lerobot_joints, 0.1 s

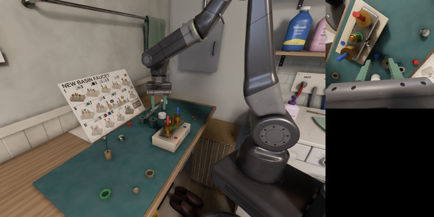R joints -31 27 92 3 61 57, 467 176 145, -2 3 -100, 47 88 2, 42. Torso joints 485. Base. Camera -89 521 441, 76 -50 -42, -55 -83 0
{"j1.pos": -30.7, "j2.pos": 26.9, "j3.pos": 92.4, "j4.pos": 2.5, "j5.pos": 60.6, "j6.pos": 57.3, "grip.pos": 38, "t1.pos": 485.1, "forward.pos": 0.0, "left.pos": 0.0, "turn_left.pos": 0.0}

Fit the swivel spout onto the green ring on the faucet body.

{"j1.pos": -28.8, "j2.pos": 33.7, "j3.pos": 84.2, "j4.pos": 3.3, "j5.pos": 61.7, "j6.pos": 59.5, "grip.pos": 38, "t1.pos": 485.1, "forward.pos": 0.0, "left.pos": 0.0, "turn_left.pos": 0.0}
